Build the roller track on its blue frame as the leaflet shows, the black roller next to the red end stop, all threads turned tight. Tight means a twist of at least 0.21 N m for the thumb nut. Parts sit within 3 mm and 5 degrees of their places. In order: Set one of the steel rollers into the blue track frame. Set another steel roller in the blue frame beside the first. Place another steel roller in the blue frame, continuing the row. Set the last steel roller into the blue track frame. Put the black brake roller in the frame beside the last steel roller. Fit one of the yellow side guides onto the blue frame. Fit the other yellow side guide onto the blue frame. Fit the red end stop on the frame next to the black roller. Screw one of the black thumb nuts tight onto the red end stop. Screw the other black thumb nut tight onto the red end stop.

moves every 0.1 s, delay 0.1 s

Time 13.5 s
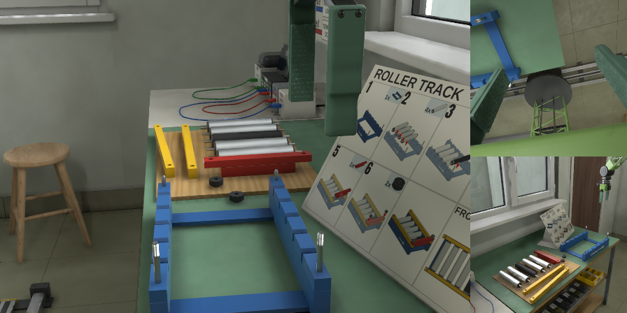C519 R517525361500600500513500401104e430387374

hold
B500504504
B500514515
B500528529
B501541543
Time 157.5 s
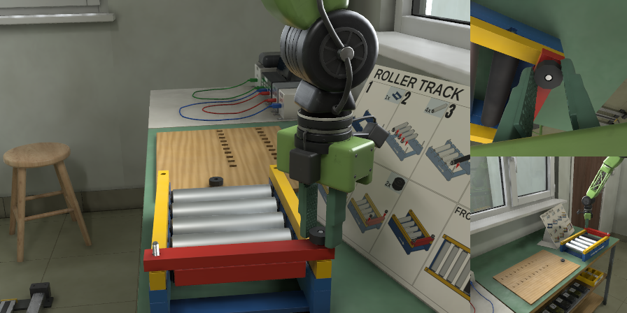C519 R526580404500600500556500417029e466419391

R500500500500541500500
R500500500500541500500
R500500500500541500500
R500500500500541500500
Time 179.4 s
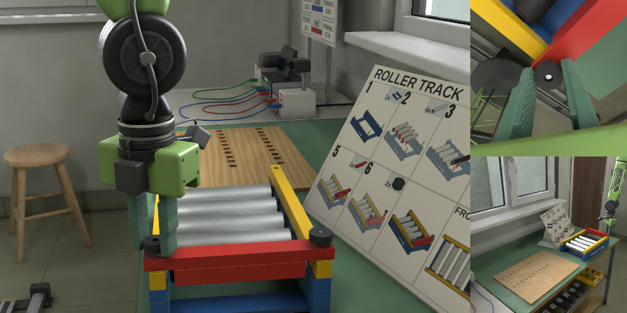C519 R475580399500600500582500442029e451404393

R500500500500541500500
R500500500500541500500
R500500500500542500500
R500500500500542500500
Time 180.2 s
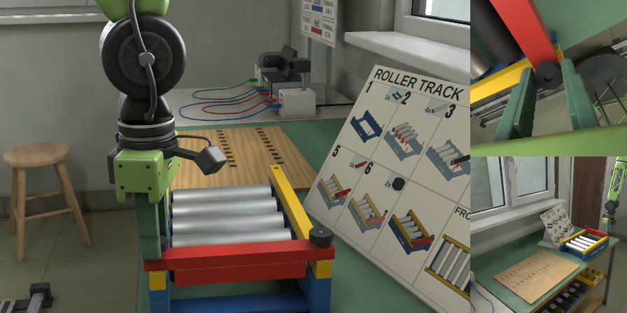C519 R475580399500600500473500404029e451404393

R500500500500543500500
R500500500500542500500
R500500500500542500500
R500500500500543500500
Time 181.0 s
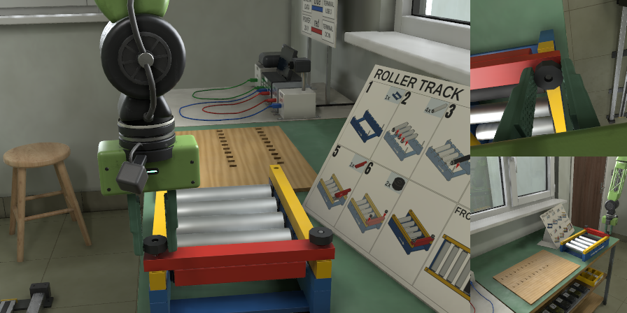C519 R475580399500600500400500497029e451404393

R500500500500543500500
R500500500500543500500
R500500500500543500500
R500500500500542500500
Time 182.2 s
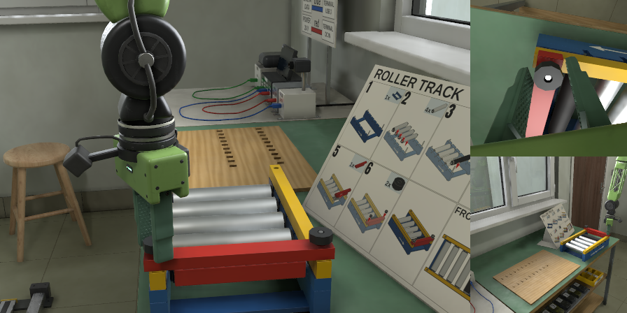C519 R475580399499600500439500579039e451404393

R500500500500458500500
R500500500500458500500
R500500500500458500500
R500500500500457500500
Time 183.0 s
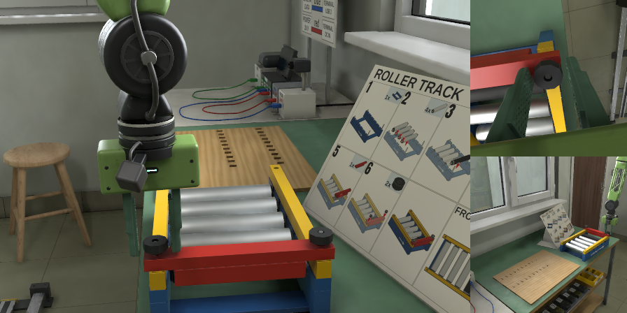C519 R475580399500600499406500466039e451404393

R500500500500457500500
R500499500500457500500
R500500500500457500500
R500500500500458501500
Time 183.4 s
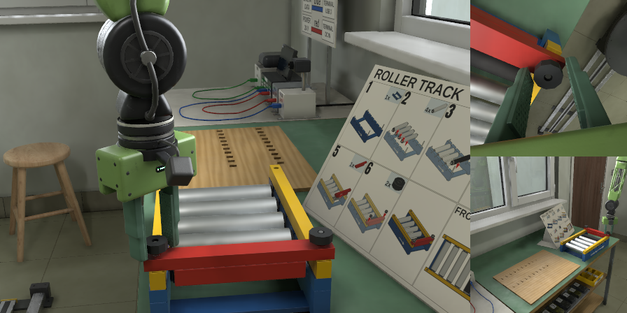C519 R475580399500600499445500417039e451404393

R500500500500458501500
R501500500500458500500
R500500500500459500500
R500500500500459500500
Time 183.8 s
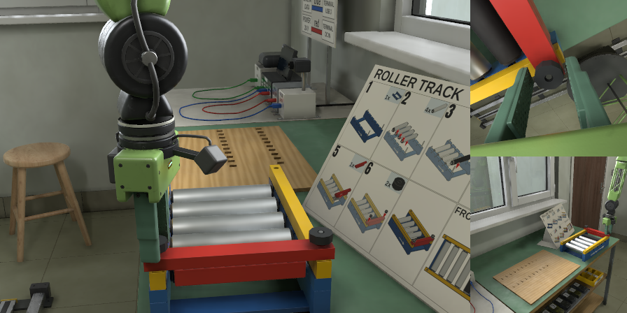C519 R475580399500600499503499400039e451404393

R500500500500459500500
R500500500500459500500
R500500500500459500500
R500499500500459500500
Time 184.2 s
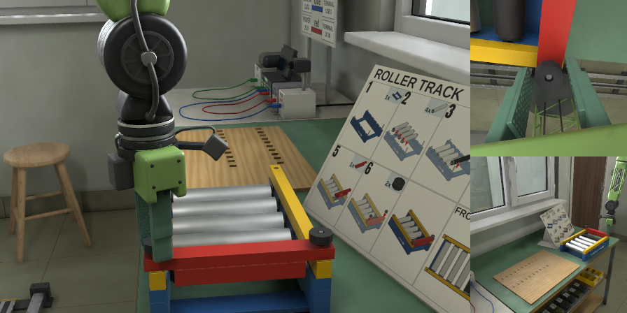C519 R475580399500600500559499420039e451404393

R500500500500459500500
R500500500500460500500
R500500500500460500500
R500500500500460500500
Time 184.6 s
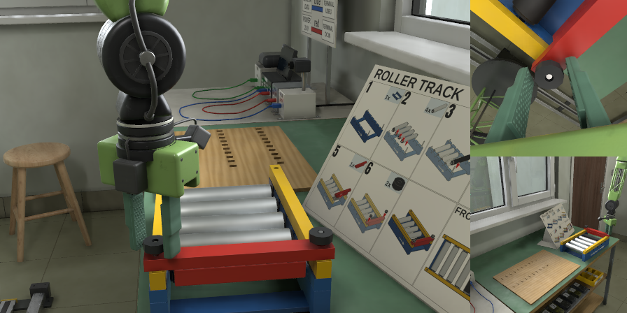C519 R475580399500600500594500467039e451404393

R500500500500460500500
R501500500500460500500
R500499500500460500500
R500500500500460500500
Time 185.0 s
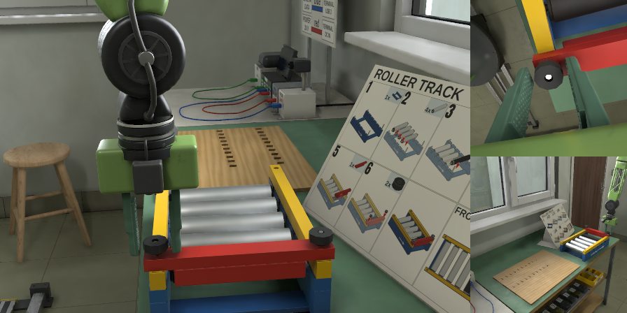C519 R475580399500600500597500526039e450404393

R500500500500460500500
R500500500500461500500
R500500500500461500500
R500500500500460500500
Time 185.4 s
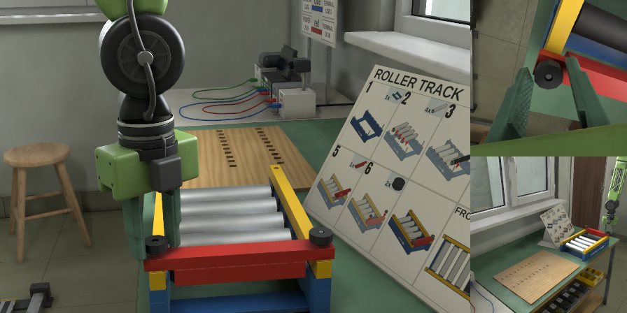C519 R475580399500600500566500575039e451404393

R500500500500459500500
R500499500500459500500
R500500500500459500500
R500500500500468500500
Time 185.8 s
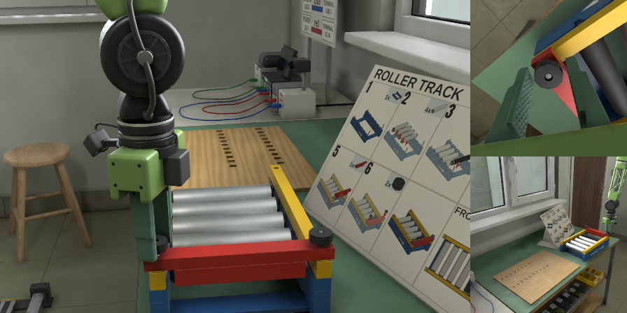C519 R475580399500600500512500599039e451404393

R500500500500484500500
R500500500
hold
hold
R500500500500500500461
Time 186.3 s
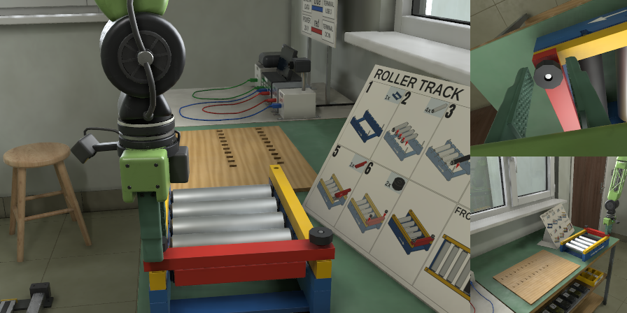C519 R475580399500600500498500600039e451404393

hold
hold
hold
hold
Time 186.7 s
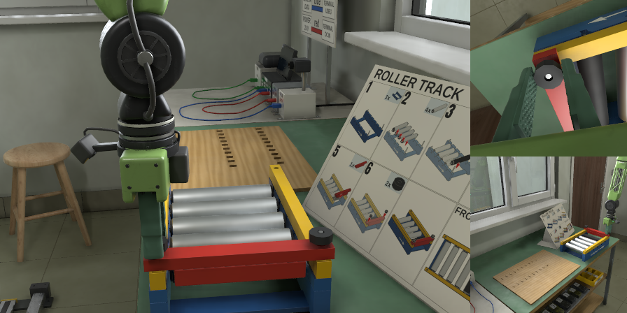C519 R475580399500600500498500600029e451404393

hold
R500500500500509500500
R500500500500525500500
R500500500500536500500
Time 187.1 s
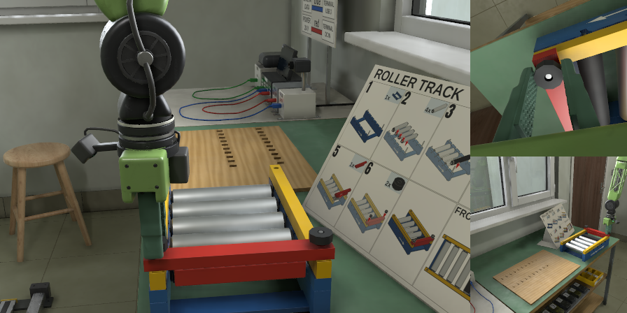C519 R475580399500600500507500600029e451404392

R500500500500540500500
R500500500500540500500
R500500500500540500500
R500500500500540500500
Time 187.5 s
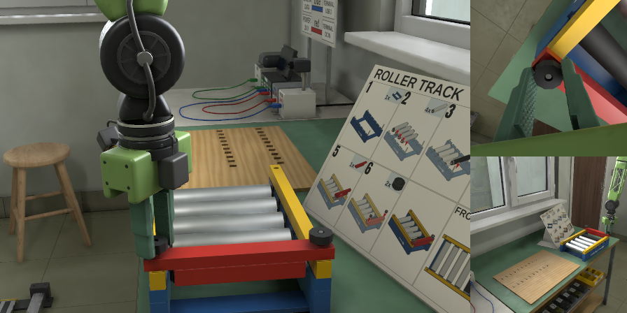C519 R475580399500600500561500579029e451404393

R500500500500541500500
R500500500500541500500
R500500500500540500500
R500500500500540500500
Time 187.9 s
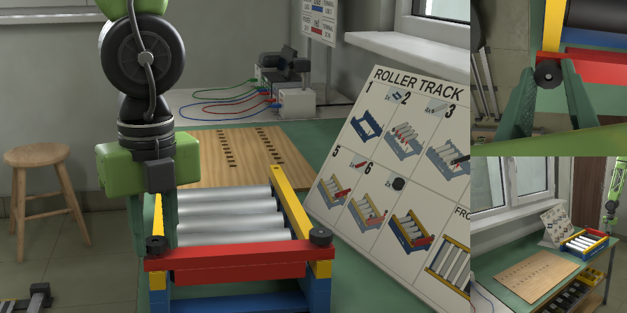C519 R475580399500600500595500531029e451404393

R500500500500540500500
R500500500500540500500
R500500500500540500500
R500500500500540500500
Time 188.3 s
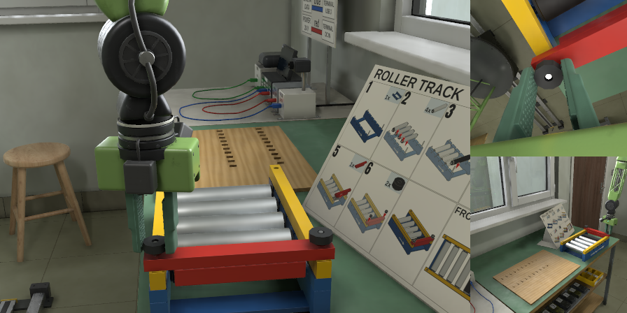C519 R475580399500600500596500473029e451404393

R500500500500540500500
R500500500500541500500
R500500500500541500500
R500500500500541500500
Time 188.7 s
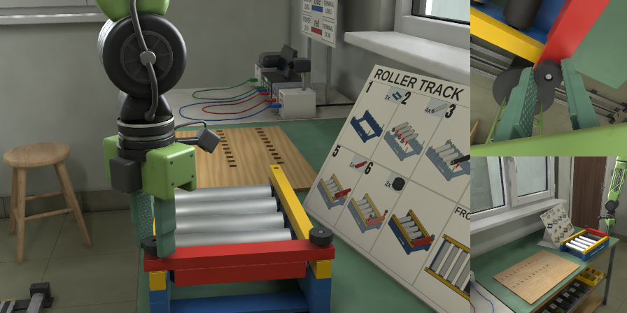C519 R475580399500600500564500423029e451404393

R500500500500541500500
R500500500500542500500
R500500500500542500500
R500500500500542500500
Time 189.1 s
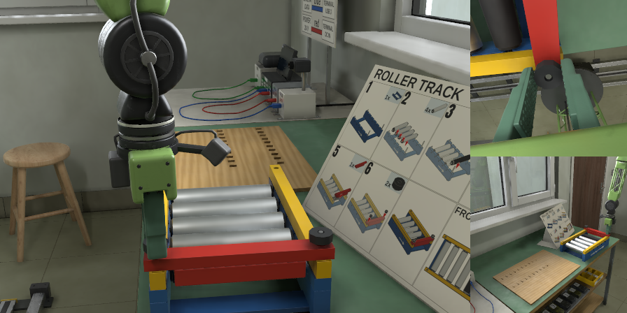C519 R475580399500600500508500400029e451404393

R500500500500542500500
R500500500500541500500
R500500500500541500500
R500500500500542500500
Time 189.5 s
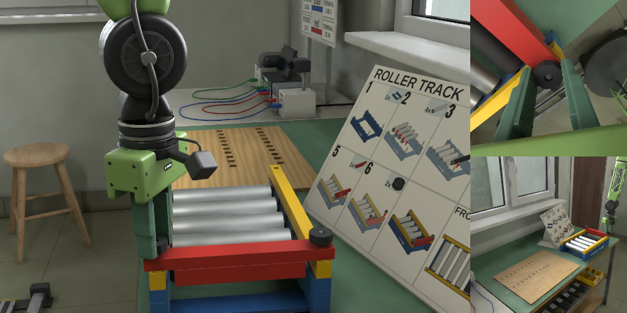C519 R475580399500600500449500414029e451404393

R500500500500542500500
R500500500500542500500
R500500500500543500500
R500500500500543500500
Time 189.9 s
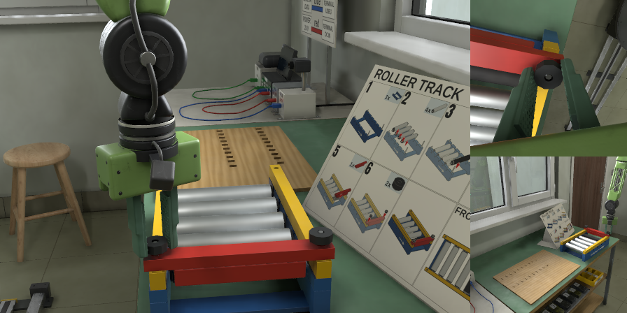C519 R475580399500600500408500460029e451404393

R500500500500543500500
R500500500500543500500
R500500500500543500500
R500500500500542500500
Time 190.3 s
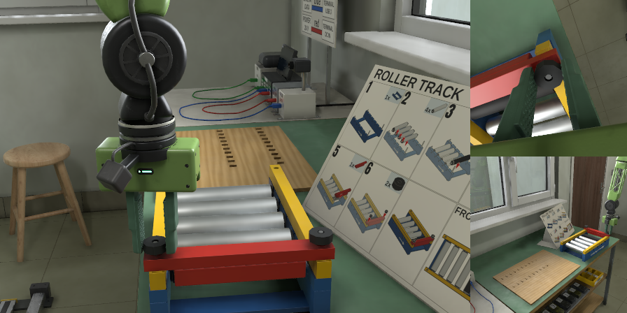C519 R475580399500600500402500522029e451404393

R500500500500542500500
R500500500500542500500
R500500500500542500500
R500500500500535500510
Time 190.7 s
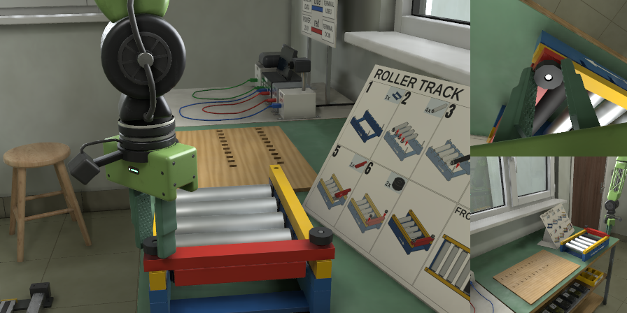C519 R475580399500600500434500575029e451404393

R500500500500519500500
R500500500500506500500
hold
R500500500500493500500
